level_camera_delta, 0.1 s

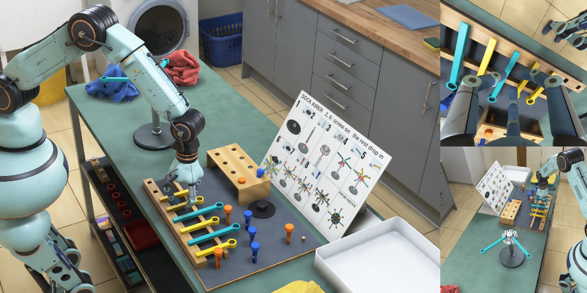R -99 1065 1289, -6 100 -2, -42 -1 91, 30, tips 0 -23 146, 20 12 147, -20 11 147. Base. Camera 1158, 0 56 83, 100 0 0

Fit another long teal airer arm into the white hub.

R503515496499498500499t500500500i500500500m500500500 B500500500
